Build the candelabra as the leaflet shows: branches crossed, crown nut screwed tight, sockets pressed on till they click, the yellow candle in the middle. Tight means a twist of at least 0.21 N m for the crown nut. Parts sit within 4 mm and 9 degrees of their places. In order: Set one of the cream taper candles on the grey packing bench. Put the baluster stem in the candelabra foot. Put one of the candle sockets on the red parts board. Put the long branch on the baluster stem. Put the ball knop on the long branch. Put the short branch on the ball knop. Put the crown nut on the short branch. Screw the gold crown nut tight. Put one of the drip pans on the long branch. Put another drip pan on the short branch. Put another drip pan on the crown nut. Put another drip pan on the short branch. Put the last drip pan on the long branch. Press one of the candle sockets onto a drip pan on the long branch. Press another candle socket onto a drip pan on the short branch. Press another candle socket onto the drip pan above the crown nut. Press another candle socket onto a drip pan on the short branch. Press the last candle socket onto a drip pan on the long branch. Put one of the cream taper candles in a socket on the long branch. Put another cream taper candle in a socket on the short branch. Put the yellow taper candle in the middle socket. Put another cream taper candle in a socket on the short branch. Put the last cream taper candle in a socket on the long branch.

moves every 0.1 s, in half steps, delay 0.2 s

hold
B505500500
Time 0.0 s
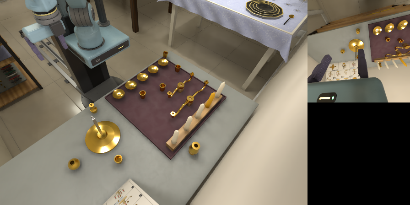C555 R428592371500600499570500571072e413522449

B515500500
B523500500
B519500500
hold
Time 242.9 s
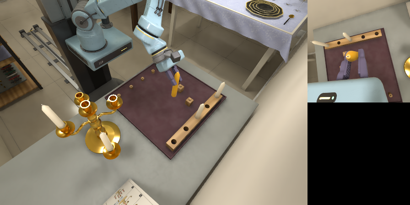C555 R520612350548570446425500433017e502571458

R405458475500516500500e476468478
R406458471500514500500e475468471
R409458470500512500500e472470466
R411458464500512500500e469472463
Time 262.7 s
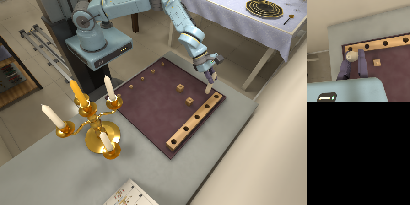C555 R562630368551569449429500429017e511588472

R395480484502512501500e489472511
R395480484501512503500
R397480484500512500500
R395480484500512500500
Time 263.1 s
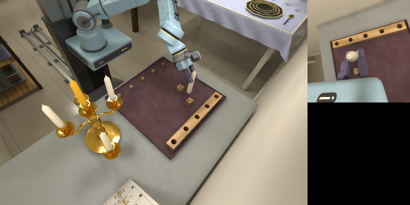C555 R540625365547570445424500436017e509581474

R395480484500512500500
R395480484500512500500e488474487
R395480484499512502500e488478481
R397482484501512503500e485474477
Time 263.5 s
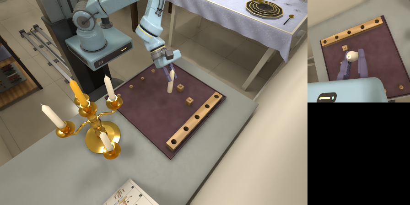C555 R517621361542569441418501443017e505574471

R397480484502512501500e483470472
R394480486500512500500e480470467
R398480487500512500500e479472464
R397480484500512500500e478474462
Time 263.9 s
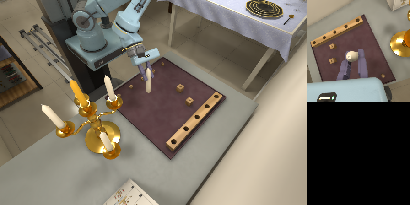C555 R493617358536570438413500450017e501567465

R397480484500512500500e476472457
R395480484500512500500e473472453
R397480484500512500500e470472450
R397482484500512500500e466474449
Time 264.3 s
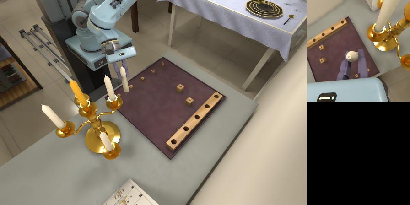C555 R470612355531569435409500458017e496561456

R401480486500510500500e465476451
R409482487502510501500
R431486491502508501500
R457492494500504500500
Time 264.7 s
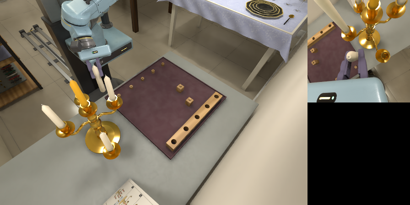C555 R448608352525569432406500465017e488556445

R480496497
hold
R500500500
R500500500500502500500
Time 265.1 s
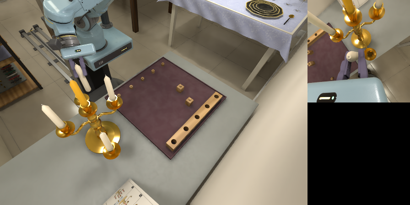C555 R440607351523570432405500468017e485554442

hold
hold
hold
R481502495
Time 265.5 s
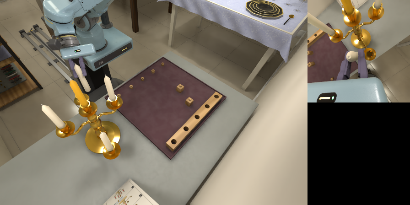C555 R440607351523570432405500469017e485554442

R462506488
R454508485
R462510488
R477514493e491506473
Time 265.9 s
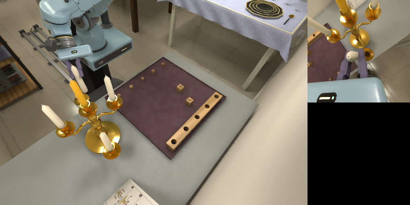C555 R434607349523570432405500469017e481553437

R493518497
R500520500
R497520501
R497520501
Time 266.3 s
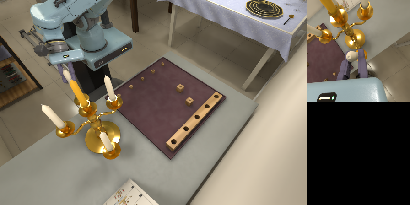C555 R430611348523570432405500469017e480554432

R500520500
R500518500
R500516500
R500510500
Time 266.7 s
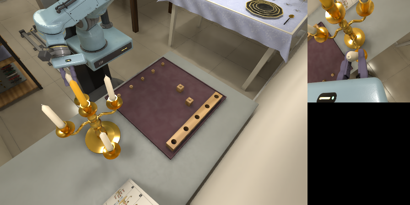C555 R430615348523570432405500469017e481556430

hold
hold
R502506501499500502515
R502506501499500502513
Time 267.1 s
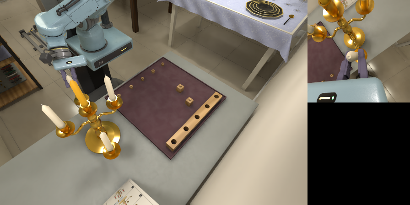C555 R430616348523569432405501469017e480556430

hold
hold
R496494505
R489484513
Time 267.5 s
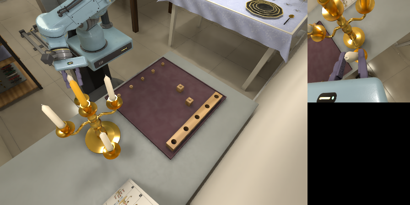C555 R430617348522569431405500469030e481557430

R488470525500500500540
R491454540500500500540e497472537
R503454537500500500540e503476544
R512468524500500500532e506488536
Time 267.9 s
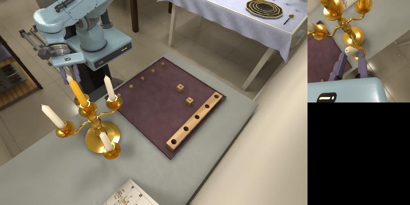C555 R428612353522569431405500469034e480552435

R524480511e513498533
R536486507e520506533
R558488511e531512548
R580492515e542520563
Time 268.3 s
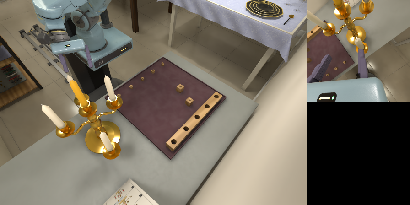C555 R432606358522569431405500469072e483551443

R595494519e547528573
R600494519e545532575
R604496520e540534575
R602498519e535534571
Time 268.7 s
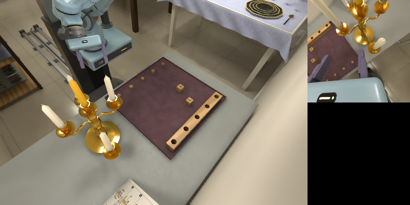C555 R450604361522569432405500469072e493556459

R600500519e528534566
R594500518e523532558
R577500516e517528545
R555500512e512520530
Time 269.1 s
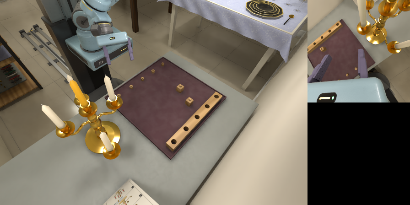C555 R472603365522569432405500469072e500564473

R532500506
hold
hold
hold
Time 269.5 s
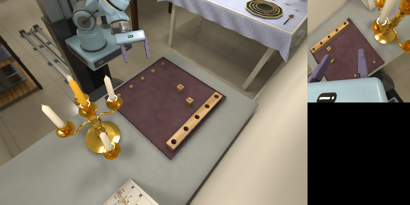C555 R483603367522569432405500469072e502567478

hold
hold
hold
hold
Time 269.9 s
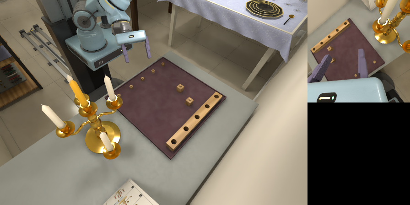C555 R483603367522569432405500469072e501567478

hold
hold
hold
hold
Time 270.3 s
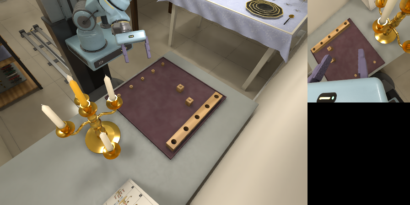C555 R483603367522569432405500469072e501567478

hold
hold
hold
hold
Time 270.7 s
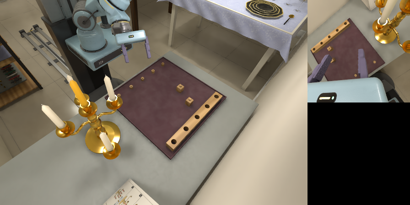C555 R483603367522569432405500469072e501567478

done
